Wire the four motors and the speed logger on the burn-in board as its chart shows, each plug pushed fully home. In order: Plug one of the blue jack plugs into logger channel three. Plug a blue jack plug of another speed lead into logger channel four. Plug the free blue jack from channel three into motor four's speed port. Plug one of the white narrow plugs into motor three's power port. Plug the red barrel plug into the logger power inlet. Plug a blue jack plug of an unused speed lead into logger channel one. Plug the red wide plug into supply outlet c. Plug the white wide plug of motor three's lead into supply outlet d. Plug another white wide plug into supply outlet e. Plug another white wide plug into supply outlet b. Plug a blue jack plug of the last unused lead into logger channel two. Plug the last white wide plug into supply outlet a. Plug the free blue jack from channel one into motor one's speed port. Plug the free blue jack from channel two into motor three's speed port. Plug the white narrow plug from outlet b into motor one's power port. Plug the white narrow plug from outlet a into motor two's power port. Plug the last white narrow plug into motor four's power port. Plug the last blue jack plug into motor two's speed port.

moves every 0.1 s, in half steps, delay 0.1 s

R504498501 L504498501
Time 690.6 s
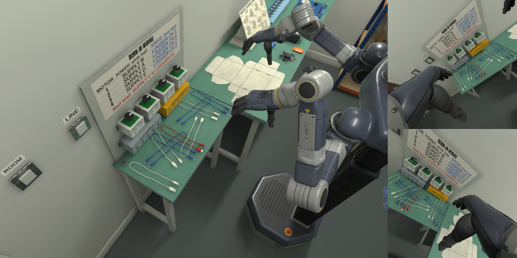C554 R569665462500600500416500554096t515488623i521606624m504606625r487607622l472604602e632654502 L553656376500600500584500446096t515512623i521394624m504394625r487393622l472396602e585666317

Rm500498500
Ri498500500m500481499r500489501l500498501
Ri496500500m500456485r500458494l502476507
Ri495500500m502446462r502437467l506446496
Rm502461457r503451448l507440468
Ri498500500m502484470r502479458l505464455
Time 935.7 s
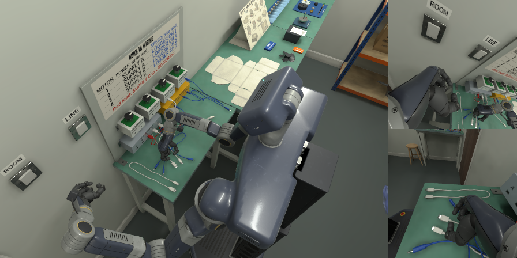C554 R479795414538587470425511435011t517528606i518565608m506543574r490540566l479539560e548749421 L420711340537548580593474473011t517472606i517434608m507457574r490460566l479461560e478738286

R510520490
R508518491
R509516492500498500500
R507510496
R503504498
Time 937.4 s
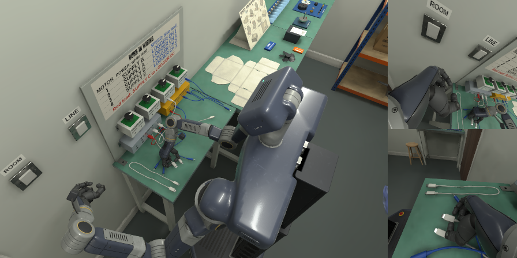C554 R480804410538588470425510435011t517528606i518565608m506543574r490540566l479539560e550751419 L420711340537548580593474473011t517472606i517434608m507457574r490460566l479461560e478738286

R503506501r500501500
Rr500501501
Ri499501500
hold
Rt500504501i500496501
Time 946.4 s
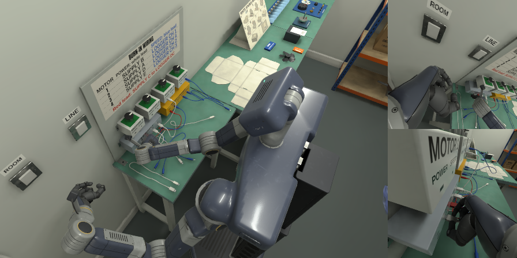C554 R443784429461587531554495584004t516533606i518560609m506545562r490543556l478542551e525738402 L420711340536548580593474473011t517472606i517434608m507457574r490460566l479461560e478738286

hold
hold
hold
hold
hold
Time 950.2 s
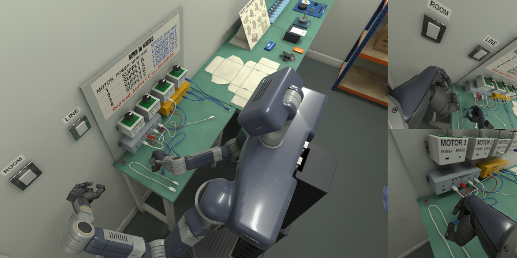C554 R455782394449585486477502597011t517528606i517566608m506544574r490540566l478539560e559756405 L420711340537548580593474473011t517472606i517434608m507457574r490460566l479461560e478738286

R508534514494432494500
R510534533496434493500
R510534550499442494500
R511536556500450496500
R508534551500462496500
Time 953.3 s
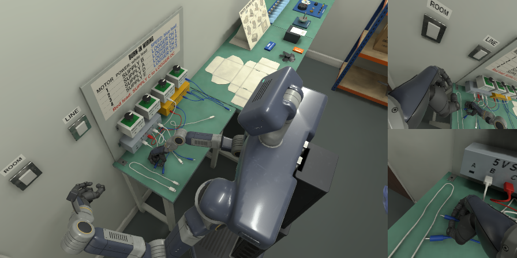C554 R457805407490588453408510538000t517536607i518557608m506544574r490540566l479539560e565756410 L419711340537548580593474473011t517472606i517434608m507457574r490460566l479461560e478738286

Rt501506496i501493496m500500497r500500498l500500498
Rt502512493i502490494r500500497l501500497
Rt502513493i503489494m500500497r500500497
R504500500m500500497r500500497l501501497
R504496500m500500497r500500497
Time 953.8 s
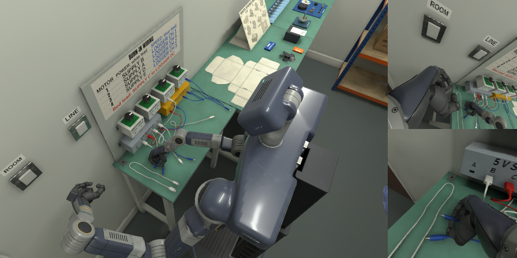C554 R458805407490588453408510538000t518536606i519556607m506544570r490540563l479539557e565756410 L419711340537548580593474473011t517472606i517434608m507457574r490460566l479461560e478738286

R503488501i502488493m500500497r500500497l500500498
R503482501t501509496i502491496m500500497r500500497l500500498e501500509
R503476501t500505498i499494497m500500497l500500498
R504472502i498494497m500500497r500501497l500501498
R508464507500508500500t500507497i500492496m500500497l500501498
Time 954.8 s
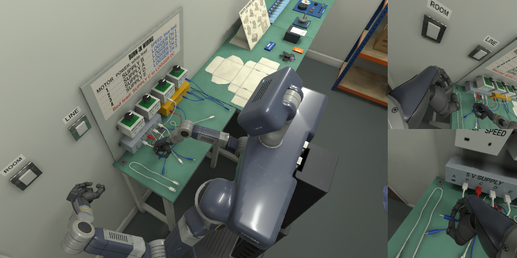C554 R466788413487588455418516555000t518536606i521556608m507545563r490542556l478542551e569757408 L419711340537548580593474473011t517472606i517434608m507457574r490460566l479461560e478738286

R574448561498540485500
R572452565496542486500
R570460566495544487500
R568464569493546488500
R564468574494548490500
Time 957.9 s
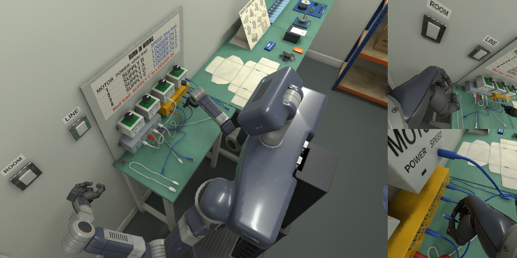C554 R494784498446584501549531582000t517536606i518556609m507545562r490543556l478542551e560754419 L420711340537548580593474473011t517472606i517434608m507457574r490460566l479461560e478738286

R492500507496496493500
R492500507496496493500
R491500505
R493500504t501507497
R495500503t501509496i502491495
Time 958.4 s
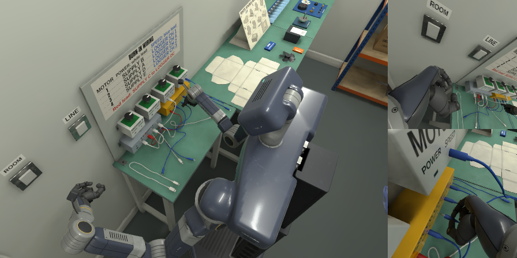C554 R492785499450586497548531582000t517536606i518556609m507545562r490543556l478542551e557752422 L420711340537548580593474473011t517472606i517434608m507457574r490460566l479461560e478738286

R495500503t501510495i502490494e500496512
R495500503t501512494i502489493
R498500504t502513493i503488492
R497500502t502514492i503486491
R497500502
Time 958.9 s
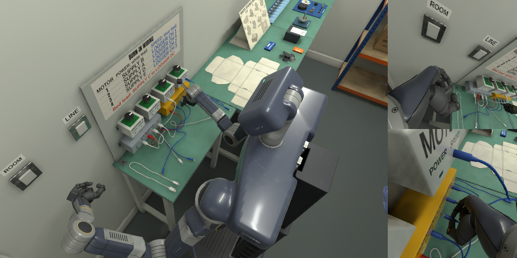C554 R491785500450587497549531582000t517536606i518556609m507545562r490543556l478542551e557751424 L420711340537548580593474473011t517472606i517434608m507457574r490460566l479461560e478738286

R497500502502500503500
R499498503504502507500
R501496502504502511500
R501494502505502513500
R501494502
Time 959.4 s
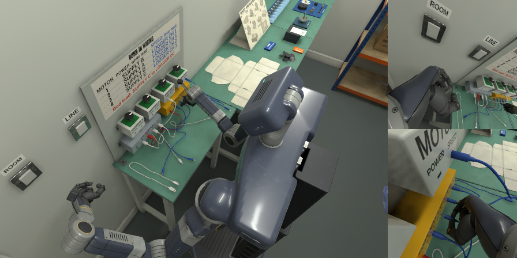C554 R490784500446584501549531582000t517536606i519556609m507545562r490543556l478542551e558752422 L420711340537548580593474473011t517472606i517434608m507457574r490460566l479461560e478738286

hold
hold
hold
R499496503t503520487i504481486m500500501
R498498501t504524484i505478483
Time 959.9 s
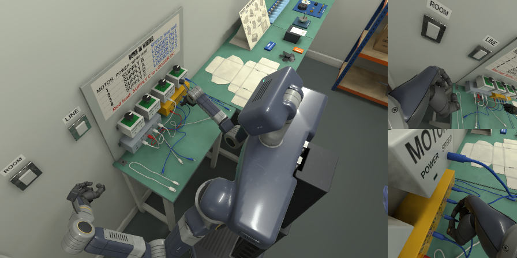C554 R490784500444583502548531582000t517536606i519556609m507545562r490543556l478542551e559753421 L420711340537548580593474473011t517472606i517434608m507457574r490460566l479461560e478738286

R495498503t504524483i505478482
R491498505t504524483i505477482
R489498504m500500499
R487498505
R489498504
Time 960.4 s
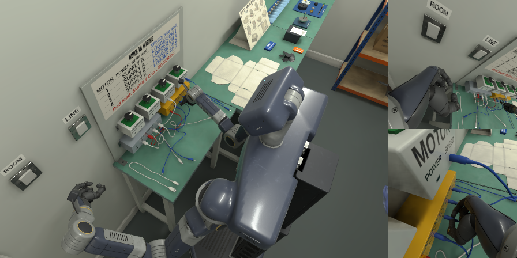C554 R489784501444583502549531582000t517537607i519556609m507545563r490543556l478542551e558752422 L420711340536548580593475473011t517472606i517434608m507457574r490460566l479461560e478738286

R487498505
R484498509
R483498510
hold
hold
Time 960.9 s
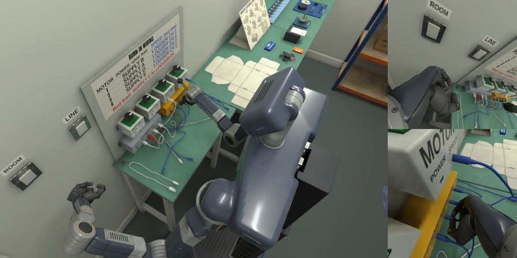C554 R488784502444583503549531581000t516537606i518556609m507545562r490543556l478542551e557752423 L420711340536548580593475473011t517472606i517434608m507457574r490460566l479461560e478738286

hold
hold
R497500502501498502500t504519488i504481487
R502500499500498500500t501507496i501493496
R503500498t500499500i500501500
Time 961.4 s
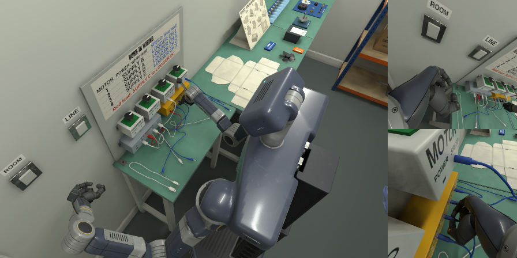C554 R488784502444583504550529581000t516537607i518556610m507545562r490543556l478542551e557752423 L420711340536548580593474473011t517472606i517434608m507457574r490460566l479461560e478738286

R503498498498498501500t500498500i500502500
R503492498t500496500i500503500
R508486498t500495500i500504500
R513474495t501493500i499510498m500499505r500500503l501498502
R521468488i499507498m500499506r500499504l501497503
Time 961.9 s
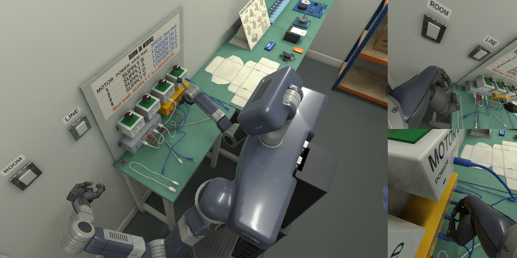C554 R488781502444583503550530581005t516532607i518561610m507545563r490543556l478542551e557752423 L419711340536548580593474473011t517472606i517434608m507457574r490460566l479461560e478738286

R531466482m500500507r500498507l500499504
R542470476500498500500i500499500m500500506r500499504l500499503
R544478468500484500500i500499500m500500505r500501503
R542488457498468501500r500500502l501500502
R542496441497454502500m500500502r500500502l501500502
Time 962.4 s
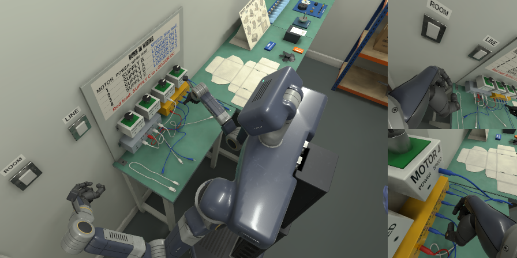C554 R498774494444583499542530585012t517528607i517566608m507544573r490542563l478539556e564755416 L420711340537548580593474473011t517472606i517434608m507457574r490460566l479461560e478738286

R541500423496442505500
R534504418496436505500r500499501l500500502
R523508420495434503500r500499501
R514512420497432502500l500500502
R508514422498432501500r500500501
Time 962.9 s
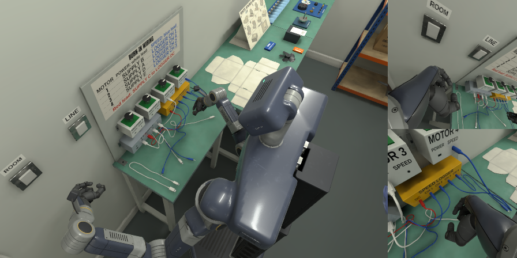C554 R506774472452581465489534593012t517528607i517566608m507544574r490540565l478539559e573757404 L420711340537548580593474473011t517472606i517434608m507457574r490460566l479461560e478738286

R502514423498432501500
R497512423498432501500
R494514422501432502500
R490514423501432502500
R484516421501432502500
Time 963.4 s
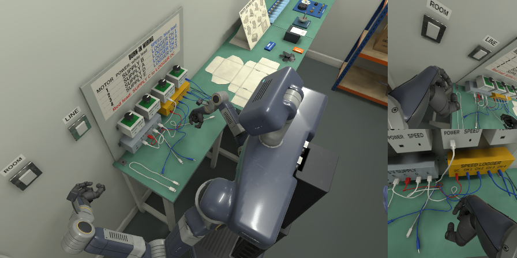C554 R506779449483580443434533568012t517528607i517566608m507544574r490540566l478539560e575758403 L420711340537548580593474473011t517472606i517434608m507457574r490460566l479461560e478738286

R482516420502432503500
R479516420503434505500
R476514419504434507500
R474516416502434508500
R471518413501436506500
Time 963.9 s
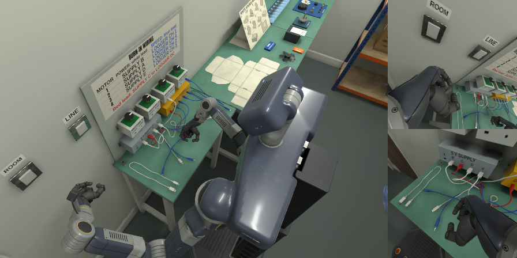C554 R502783429514582445407530520012t517528607i517566608m507544574r490540566l478539560e573757405 L419711340537548580593474473011t517472606i517434608m507457574r490460566l479461560e478738286

R468518412500436507500
R467520411499436510500
R464520410499440510500
R460522407499442510500
R459524406497442511500
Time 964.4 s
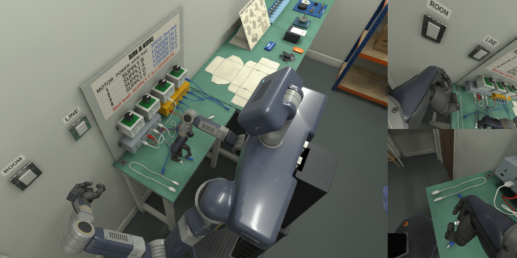C554 R493788405538584461411523461012t517528607i517566608m507544574r490540566l478539560e566756411 L419711340536548580593474473011t517472606i517434608m507457574r490460566l479461560e478738286

R459526406495444512500
R462526414494450510500e431476521
R467526427493456508500
R473524446495466507500
R482520462496474505500
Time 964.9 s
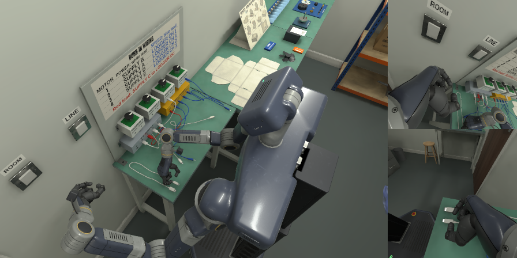C554 R482797380547587482443514419012t517528607i517566608m507544574r490540566l478539560e546749416 L419711340536548580593474473011t517472606i517434608m507457574r490460566l479461560e478738286

R491516480496480505500
R498510492498486504500
R501504497
hold
hold
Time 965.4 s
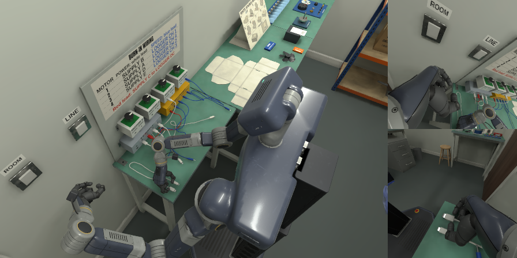C554 R479800376547587487455511411012t517528607i517566608m507544574r490540566l478539560e540747416 L419711340537548580593474473011t517472606i517434608m507457574r490460566l479461560e478738286

R502504496
R500506493
R502506492
R501506495
R502512496500502500500
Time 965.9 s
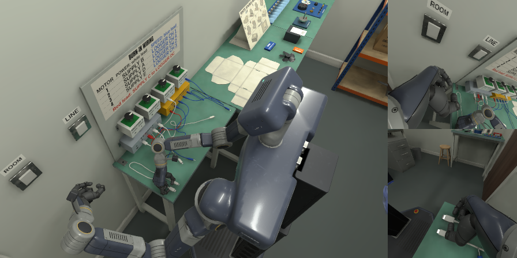C554 R479802374547587487455511411012t517528607i517566608m507544574r490540566l478539560e540747415 L419711340537548580593474473011t517472606i517434608m507457574r490460566l479461560e478738286

R502516499
R503516501
R503510501
R504508502
hold
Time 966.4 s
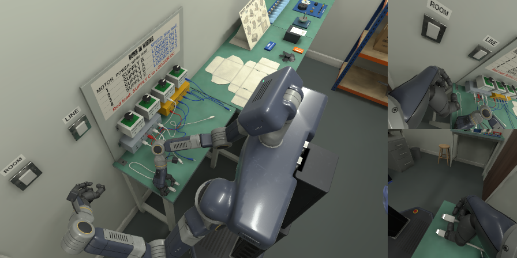C554 R479804374547587486454511412011t518528606i518565608m507544574r490540566l478539560e540747415 L420711340536548580593475473011t517472606i517434608m507457574r490460566l479461560e478738286

hold
Rt499504500i500496500
Rt499505500
Ri500495500
Ri501495500
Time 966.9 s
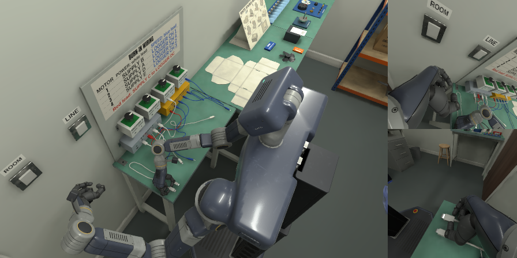C554 R479804374547587487454511412007t519531606i518562608m507544574r490540566l478539560e539747415 L419711340537548580593474473011t517472606i517434608m507457574r490460566l479461560e478738286

Rt499503500i501495500
Rt499499500i500499500
Rt499502498i500498498m500500499r500500499l501500499
R507506500t499505497i500496497m500500497r500500497l501500497
R505504501t500506497i501495497
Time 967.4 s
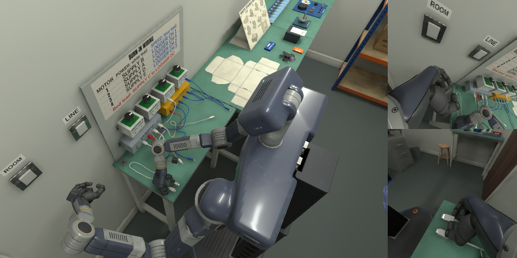C554 R479805374546587486454511412005t519532606i518560607m507544573r490540566l479539559e540747415 L419711340537548580593474473011t517472606i517434608m507457574r490460566l479461560e478738286

R504496500t499505498i501494498m500500497r500500497l501500497
R502490499498500501500m500500497r500500497l501501497
R497488490490500506500t499503499i501495498m500500497
R493492483483500510500t500501499i501497498m500500497r500500497l500500498
R496502489485500506500t500500499m500500497l500500498
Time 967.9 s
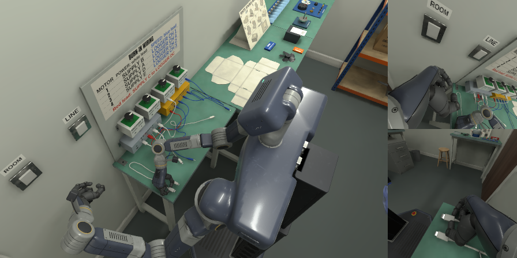C554 R478803372544588482454505411005t518533606i518561608m507544568r490540561l479540555e540747415 L419711340537548580593474473011t517472606i517434608m507457574r490460566l479461560e478738286

R500508496m500500497r500501498l500501499
R502506499
Rt499502500i500496499r500502499l500501500
hold
hold
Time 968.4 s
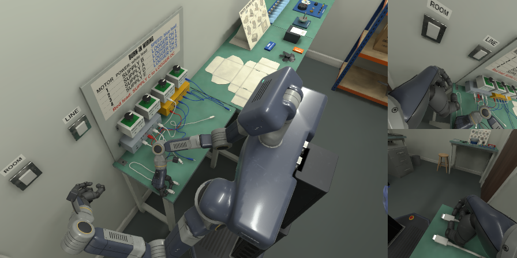C554 R477804371542588478454500411005t518532606i518560608m507544565r490542558l479541553e540747414 L419711340537548580593474473011t517472606i517434608m507457574r490460566l479461560e478738286

R504502502i501497499m500500501
R503504501t500500499i500499500
R503506501t500499500i500501500m500500499
R503506501t500497501i500502500m500500499
R503506501t500496501i500503500
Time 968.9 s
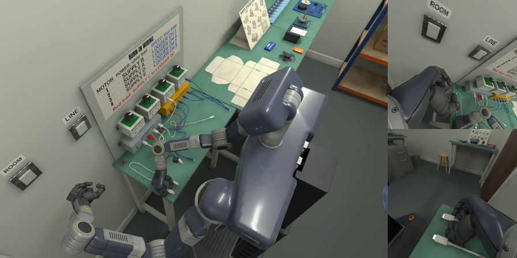C554 R477805371542588478454500411006t519531606i518561608m507544565r490542558l479541553e540747414 L419711340537548580593474473011t517472606i517434608m507457574r490460566l479461560e478738286

hold
hold
Ri499504501
hold
Rt499497501
Rt498502501i499498502m499500510r500498508l500498506
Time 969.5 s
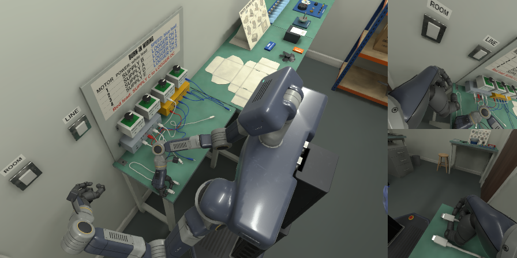C554 R477805371542588478454500411008t519530606i518562607m507544565r490542558l479541553e540747414 L420711340537548580593474473011t517472606i517434608m507457574r490460566l479461560e478738286

Rt498503501i500497501
Ri500496501m500500507
R504506502t499505500i501495500
Ri500497500
Rt500506497i501494497m500500499r500500499
Rt500513493i502488493m500500497r500500497l501501498
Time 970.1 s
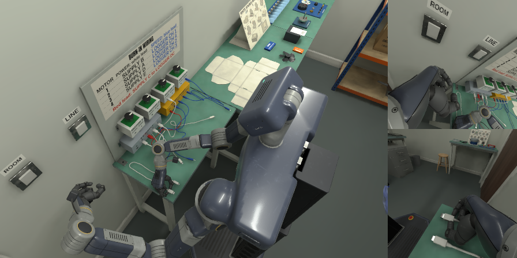C554 R477805371542588478454500411005t519532607i518560608m506543574r490540566l478539559e539747414 L420711340537548580593474473011t517472606i517434608m507457574r490460566l479461560e478738286

Rt501518490i504483489
Rm500500497r500500497l501501497
R504502502t501518490i504482490m500500497r500500497
R504498502m500500497r500500497l500500498
R503490501i504482489m500500497r500500497l500500498
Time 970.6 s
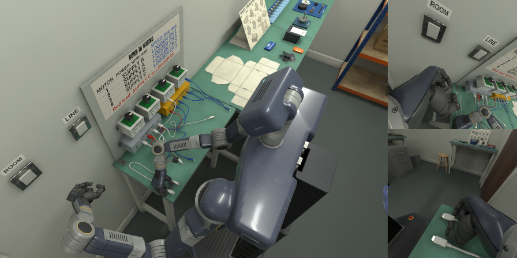C554 R477805371542588478454500411004t519533607i518560608m507543569r490540562l479540556e540747414 L419711340537548580593474473011t517472606i517434608m507457574r490460566l479461560e478738286

R503482501t501516491i504484490m500500497r500500497l500500498
R504476500t500512494i502488493m500500497l500501498
R504472500500502500500t500508496i502491495m500500497r500501497l500501498
R502468503500512500500m500500497l500501498
R501464509502522499500m500501498
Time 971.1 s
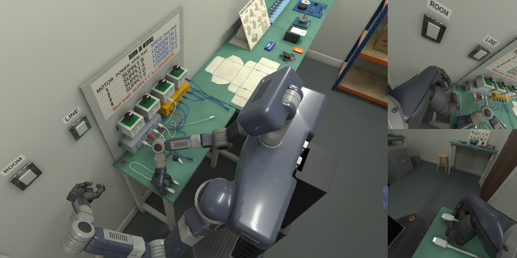C554 R477800371542588478453500412004t518532607i518560608m507543565r490541558l479541553e541748414 L419711340537548580593474473011t517472606i517434608m507457574r490460566l479461560e478738286

R499462519504534500500r499501499l500501499
R497458527506544499500t500509495i502490494m500501499
R494460534505552497500r499502499
R493466536505558497500t501511494i502489493
R493472536505560497500t501513493i502487492
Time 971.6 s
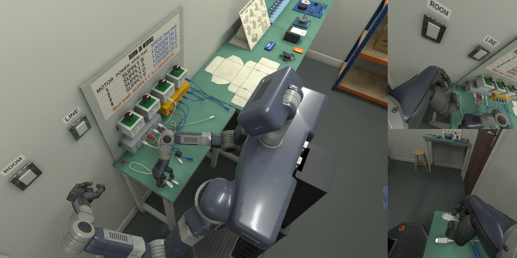C554 R475789377532589466421504438005t518532606i519560608m507545562r490543556l478542551e556754413 L420711340537548580593474473011t517472606i517434608m507457574r490460566l479461560e478738286

R492476535504560495500t501515492i502485491
R493482532504560495500t501517491i503484490
R493484532504562495500t501518490i502482488
R492486530502562496500
R490486527501560497500
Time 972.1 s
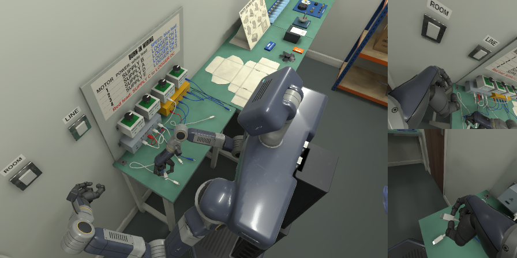C554 R472784385514589457401509487004t518533606i520560608m507545562r490543556l478542551e565756408 L419711340537548580593474473011t517472606i517434608m507457574r490460566l479461560e478738286

R491488524501560497500t503518490
R491490524501562497500
R491492524499562498500
R491492524499562498500
R488494523499562498500
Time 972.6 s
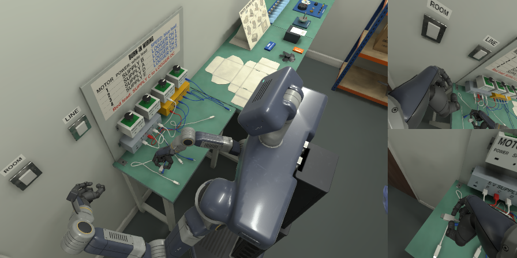C554 R468781393490589456411512544005t517533607i519560608m507545562r490543556l478542551e572757404 L419711340537548580593474473011t517472606i517434608m507457574r490460566l479461560e478738286

R487494521499562498500
R485494522498562501500
R485496522498562501500
R484498521500562500500
R480498521501562502500t503517491i502484489
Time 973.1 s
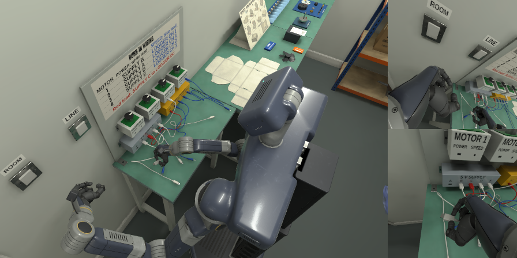C554 R462779400465589470456513589005t518533607i519560608m507545562r490543556l478542551e564757405 L419711340537548580593474473011t517472606i517434608m507457574r490460566l479461560e478738286

R478500522499562503500t504518490i503482488
R476500523499562503500t503518490
R473502525501562502500
R468506525504560502500
R466510524504554502500
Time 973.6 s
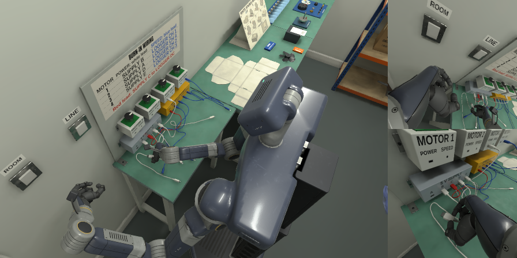C554 R454780407453588496514512598005t519532607i518560608m507545562r490543556l478542551e545751404 L419711340536548580593474473011t517472606i517434608m507457574r490460566l479461560e478738286

R466510524503546501500t501517491i503484490
R469512522501536502500t502518490i504484489
R474512519501528502500t501517491i503484490
R483510514500520500500t501515492i502486491
R491506508498512501500t501513493i503487492
